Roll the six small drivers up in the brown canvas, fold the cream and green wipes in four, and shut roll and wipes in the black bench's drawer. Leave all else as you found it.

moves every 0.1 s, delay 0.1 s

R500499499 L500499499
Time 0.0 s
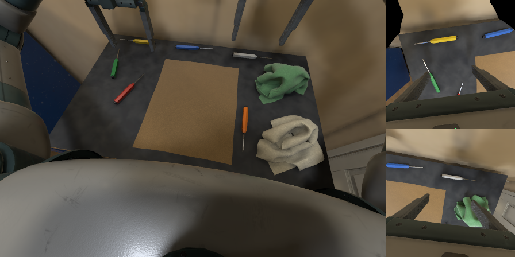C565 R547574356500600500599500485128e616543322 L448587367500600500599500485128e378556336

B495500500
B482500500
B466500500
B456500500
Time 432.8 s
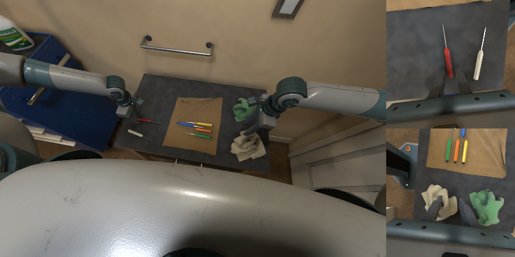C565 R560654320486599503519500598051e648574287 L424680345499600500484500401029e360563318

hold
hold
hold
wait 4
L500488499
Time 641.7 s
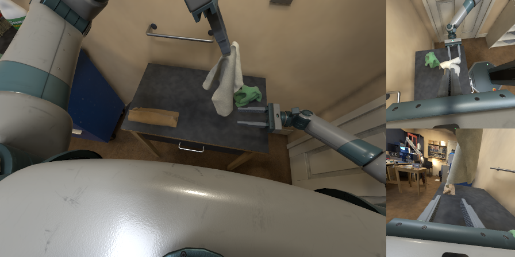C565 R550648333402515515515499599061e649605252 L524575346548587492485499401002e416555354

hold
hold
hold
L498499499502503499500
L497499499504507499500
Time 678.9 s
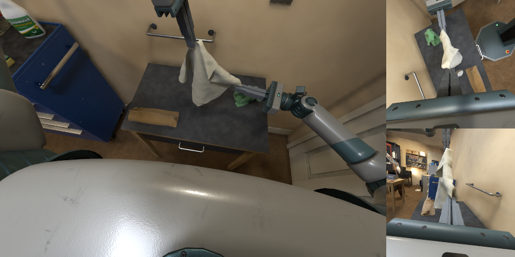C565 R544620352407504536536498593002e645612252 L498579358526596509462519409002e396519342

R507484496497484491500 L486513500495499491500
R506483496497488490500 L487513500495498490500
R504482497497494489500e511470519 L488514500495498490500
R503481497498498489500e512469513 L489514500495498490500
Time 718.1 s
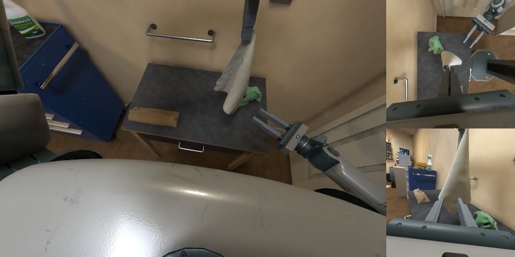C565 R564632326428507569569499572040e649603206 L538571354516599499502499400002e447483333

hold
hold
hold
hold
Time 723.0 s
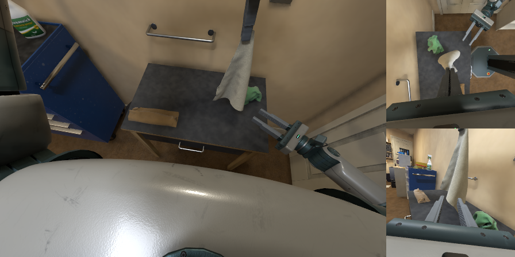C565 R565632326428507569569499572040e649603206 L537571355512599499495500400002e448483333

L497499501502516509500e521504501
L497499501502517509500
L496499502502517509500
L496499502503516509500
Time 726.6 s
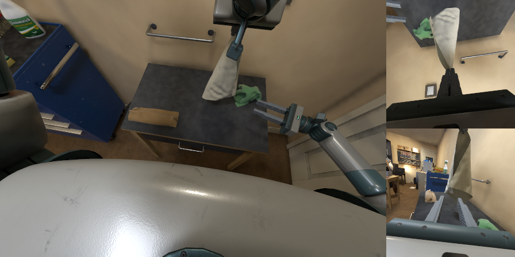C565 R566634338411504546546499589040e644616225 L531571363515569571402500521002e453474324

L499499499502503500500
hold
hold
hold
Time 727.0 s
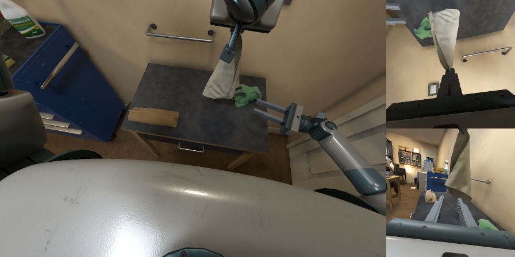C565 R566634338411504546546499589040e643616226 L531571363517568572403499524002e453474324

hold
hold
L498498499
L498499500
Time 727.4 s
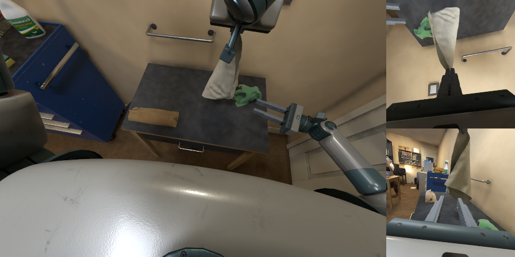C565 R566634338411504546546499589040e644616226 L531571363517568572403499524002e453474324

hold
hold
hold
hold
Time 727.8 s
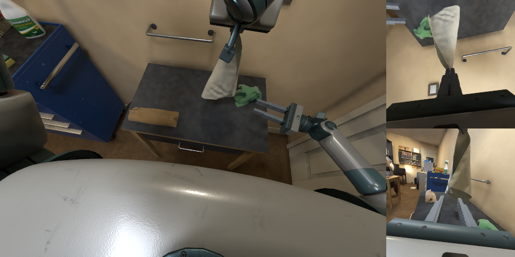C565 R566634338411504546546499589040e644616226 L531571363517568572403499524002e452474324

hold
hold
hold
hold
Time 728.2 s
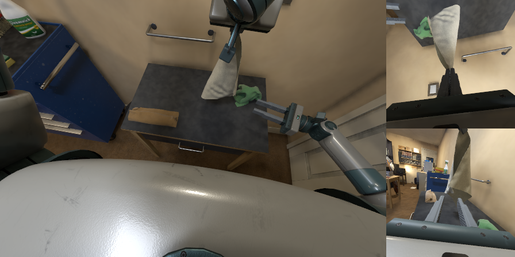C565 R566634338411504546546499589040e643616226 L531571363517568572403499524002e452474324

hold
hold
hold
hold
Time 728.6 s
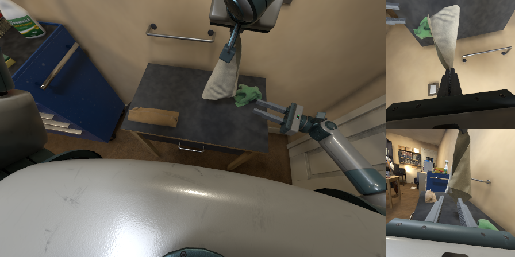C565 R566634338411504546546499589040e643616226 L531571363517568572403499524002e452474324

hold
hold
hold
hold
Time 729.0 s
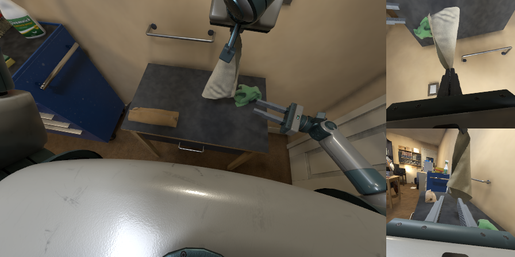C565 R566634338411504546546499589040e643616226 L531571363517568572403499524002e453474324

hold
hold
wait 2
R494499503500496500500
R488500507500493500496
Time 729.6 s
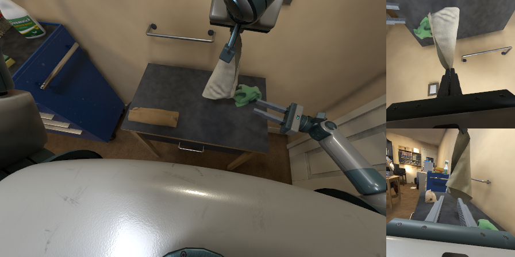C565 R566634338411504545545499589040e643616226 L531571363517568572403499524002e453474324

R481500512500488500500
R476501515500485499497
R473501516500483499500e488509555
R472501516500483499500e486508556
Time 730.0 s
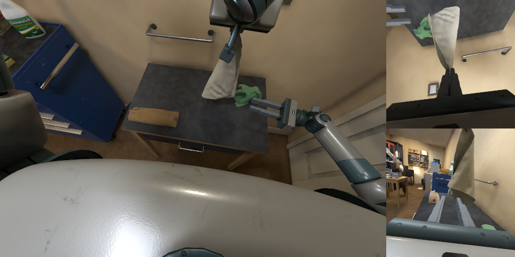C565 R561635342406503535535499594033e641619236 L531571363517568572403499524002e453474324

R472500514500486499500e485507548
R473499511500490500500e485507538
R476499507500494499500
R478500504
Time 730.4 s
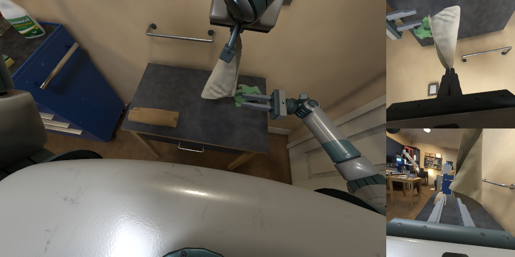C565 R551635347402503517517499599033e635622254 L531571363517568572403499524002e453474323

R480499503
R481499503500500500500
R481499503
R482499502
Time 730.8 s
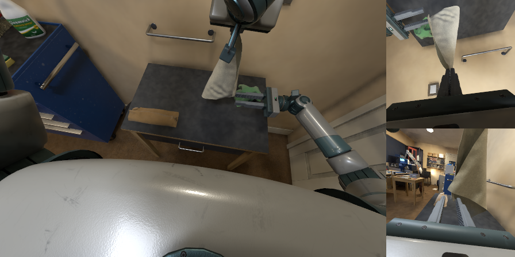C565 R546635349401504516516499599033e634624256 L531571363517568572403499524002e453474324

R484499502
R488499501
hold
hold
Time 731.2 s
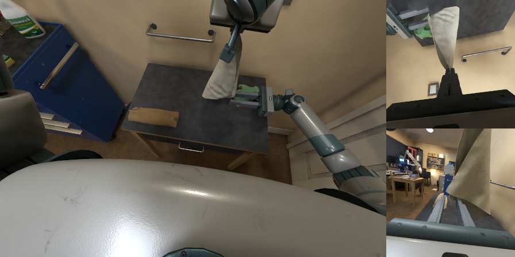C565 R540635350401504516516499599033e631625258 L531571363517568572403499524002e453474324

hold
hold
hold
hold
R498499499500500500488
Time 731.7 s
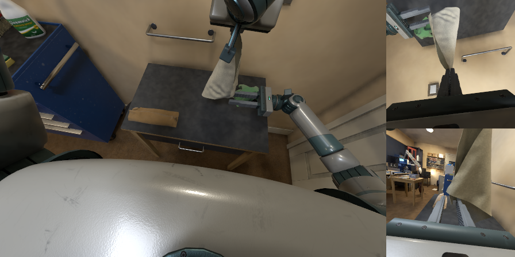C565 R540635350401504516516499599033e631626258 L531571363517568572403499524002e453474324

hold
R498499500
R499499500
R499499500500500500489
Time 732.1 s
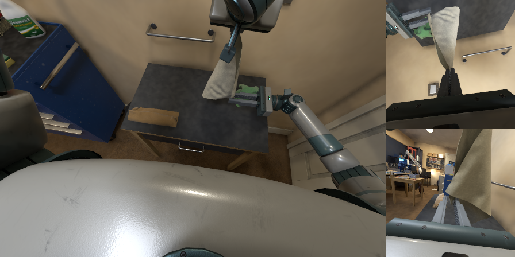C565 R540635350401504516516499599021e631626258 L531571363517568572403499524002e453474324

hold
R499499500500500500495
R499499500500500500495
hold
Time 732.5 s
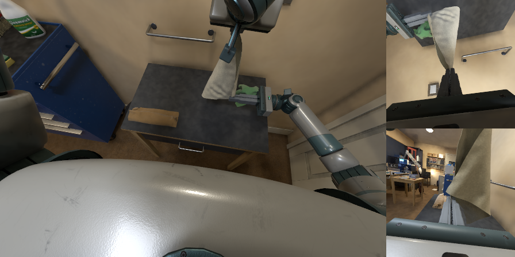C565 R540635350401504516516499599002e631626258 L531571363517568572403499524002e453474324

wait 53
R500499499500500499500 L498499499500499500500
R501498498500500498500 L498499498499498500500
R505498497500500496500 L498499497497495500500
R508497495499500495500 L497500497495493500500e508498496
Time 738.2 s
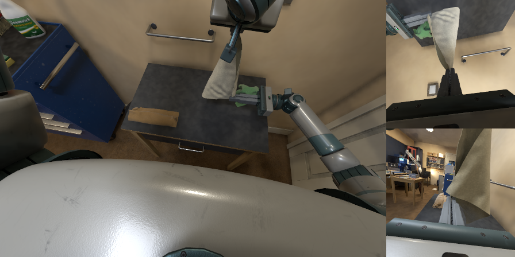C565 R540635350401505516516499599002e632625258 L531571363515569571402499521002e453474323

R513496494499500493500 L496501496493489501500
R516496492499500491500 L496501495492486501500
R519495491499500489500e524474497 L496502493491484501500
R521494490498500488500 L495503492490482501500
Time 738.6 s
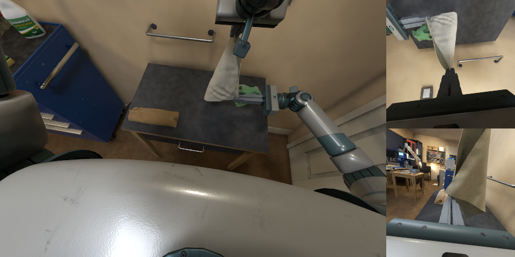C565 R545634348402515516516499599002e638619256 L530572361504575566400500507002e457473322

R523493490498500488500 L494503492489481500500
R523492490498500487500 L494503492488480499500
R523491490498499487500 L495503491488480498500
R523490490498499487500 L495503490488480498500
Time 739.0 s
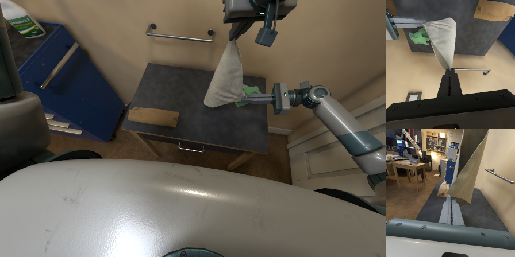C565 R553632345406530515516499599002e646608254 L529573359491583555401500484002e460475323

R523490490498500487500 L495504490488480498500
R523490490498500487500 L495504491489480497500
R523489490498500487500 L495505491489481496500e502510509
R522488490498500487500 L496505491490481495500e500509509
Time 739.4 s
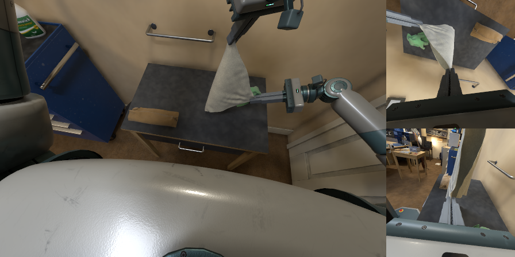C565 R562629342411544514516499599002e653598253 L528575356483590540408499462002e462478326

R521487491498500487500 L496505490489480494500e499510510
R521487491498500487500 L497506490490480494500
R521487491498500487500 L497507491490480494500
R521486491498500487500 L497507491491480493500
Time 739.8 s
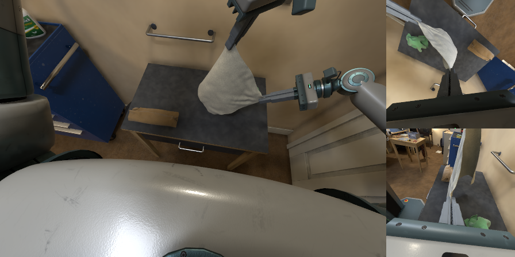C565 R569625339419557514516499599002e657589251 L527577353481595525419499442002e460481329

R520486490497500487500 L498507491491480492500
R519485491497500488500 L498508490491481491500e489510510
R519485491498500488500 L499508490492481491500
R519485491498499487500 L499508490492480491500
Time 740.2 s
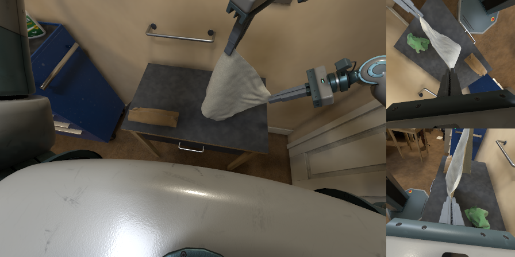C565 R575621336427567512516500599002e659583251 L527580351486598512432499426002e457483332

R519484491498500487500 L500509490493480490500
R518484491498500487500 L500510490493480490500
R517483491498500487500 L500510490494480489500
R517483491498500487500 L501510490495481489500e483505506
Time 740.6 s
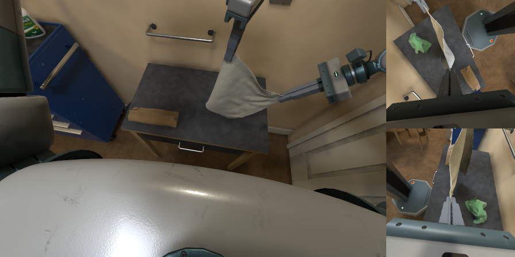C565 R582616334438578511516499599002e661577251 L527583348495600502451499413002e452486334

R516483491498500487500 L502510489495482490500e485503504
R516483491498500487500 L503510489496484491500
R515483491498500487500 L503511489497486492500
R515482492498500487500 L503511490498487492500
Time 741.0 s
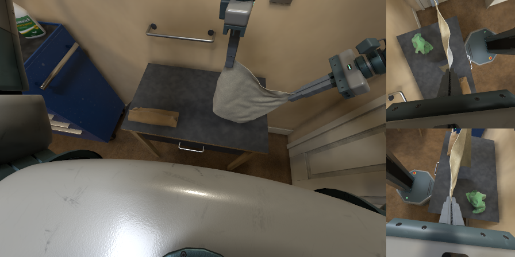C565 R589610331452587509516499599002e662571253 L529588344508600497472499404002e445487336

R514482492497500487500 L504511490498488493500
R513482492497500487500 L504511490498490494500
R513482492498500487500 L505512489499493496500
R512482492498500487500 L506512489
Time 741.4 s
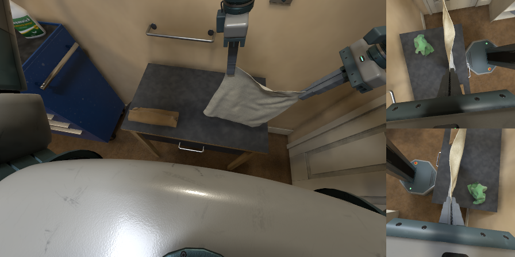C565 R594604328466594506516499599002e662568257 L530592341515599496484499401002e444487336

R511482492498499488500 L506511489
R509484493498499489500 L506510490
R507486494498500491500 L504508492e510501500
R506488495499500492500 L503507494
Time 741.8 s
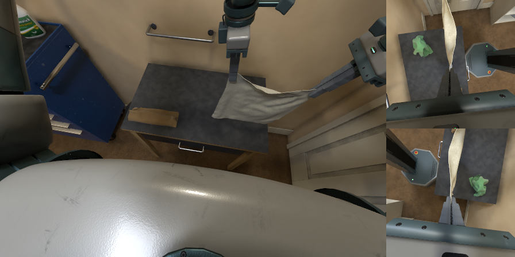C565 R598599326478597504515499599002e661566262 L533596338516599497485499401002e447488336

R504491496499500494500 L502504495
R502494497 L501503496
hold
hold
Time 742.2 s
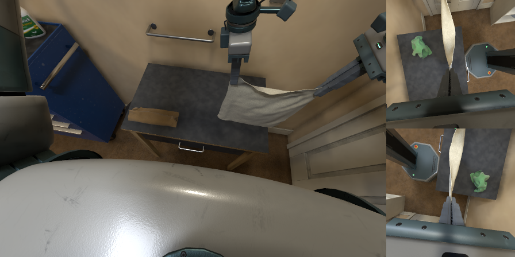C565 R599597325483598504515499599002e660565263 L534597337516599497485499401002e449487336

hold
R499499499
hold
hold
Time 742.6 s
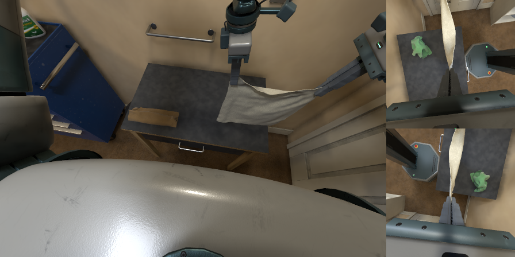C565 R599597325483598503515499599002e660564264 L534597337516599497485499401002e449488336

hold
hold
hold
hold
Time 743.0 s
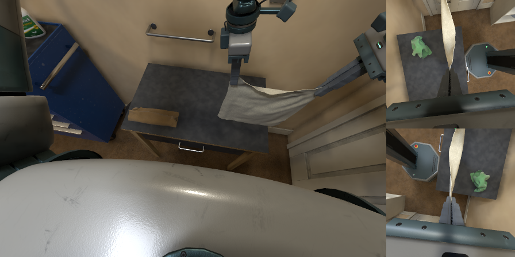C565 R599597325483598503515499599002e660564264 L534597337516599497485499401002e449488336

hold
hold
hold
hold
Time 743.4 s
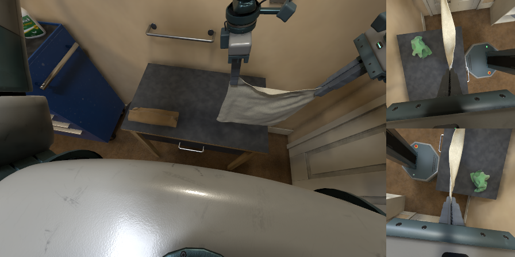C565 R599597325483598503515499599002e660564264 L534597337516599497485499401002e449488336

hold
hold
hold
hold
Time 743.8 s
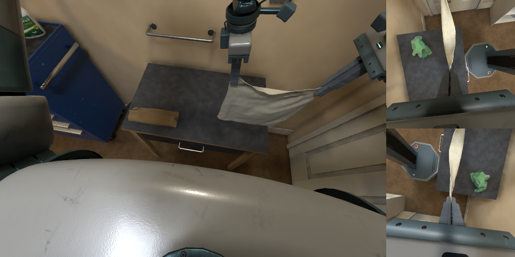C565 R599597325483598503515499599002e660564264 L534597337516599497485499401002e449488336

hold
hold
hold
hold
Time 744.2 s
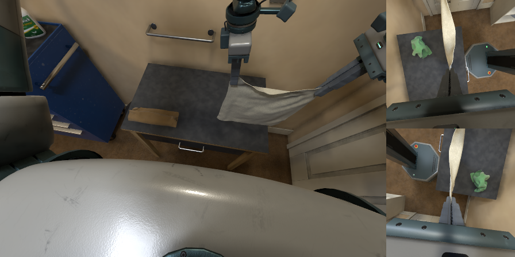C565 R599597325483598503515499599002e660564264 L534597337516599497485499401002e449488336

hold
hold
hold
hold
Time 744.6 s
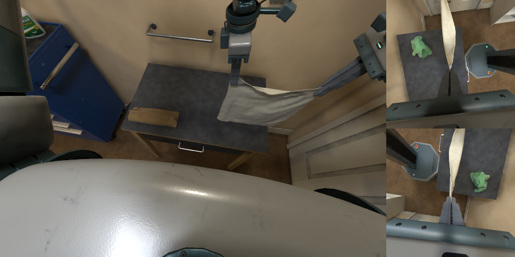C565 R599597325483598503515499599002e660564264 L534597337516599497485499401002e449488336

hold
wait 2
R499499498 L499499498
R499499496499500500500 L498499496499500500500
R499500493498500500500 L498500493498500500500
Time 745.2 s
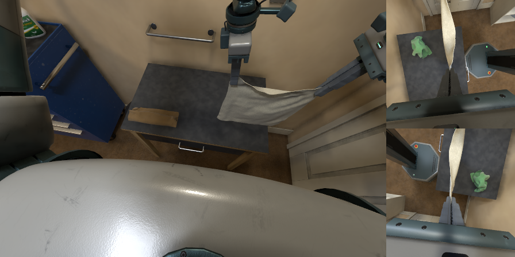C565 R599597325483598503515499599002e660564264 L534597337516599497485499401002e449487336

R499500490497500500500 L498501490497500500500
R499501487496500500500 L498502487496499500500
R499502484495500501500 L498502483495499501500
R499503480493500501500 L498503479493500501500
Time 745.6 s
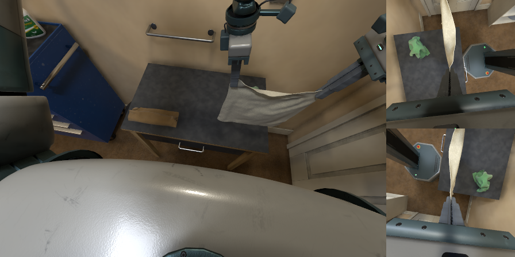C565 R600597323483599500515502599002e661564263 L533598334516599494485496401002e449489337

R500503476492500501500 L498504476492500501500e503511507
R500503473491500501500 L498505473491500501500e503511507
R500503471490500501500 L498505471490500501500
R499505471490500501500 L497506470490500501500
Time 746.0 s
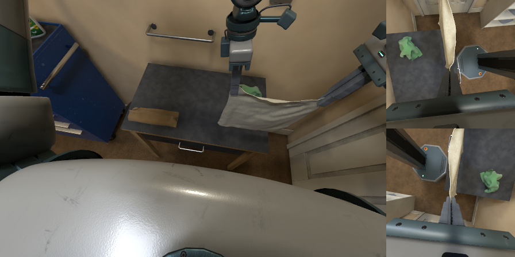C565 R600599314481598491515512598002e662564259 L533599326514598484485486402002e449492339

R499508473490500502500 L497508472490500501500
R497510475490500502500 L496511474490500502500
R496512477491500501500 L495513477491500502500
R495514478491500501500e501501493 L495514478491500502500e504519510
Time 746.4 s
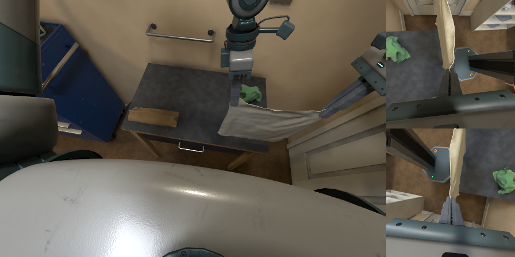C565 R600601307480596481515522596002e662564256 L533602318513596474486476404002e449496342

R495514479491500501500 L495514478491500501500
R496513479492500501500 L495514479491500501500
R496513481492500501500 L495513481492500501500
R497512488 L496512488
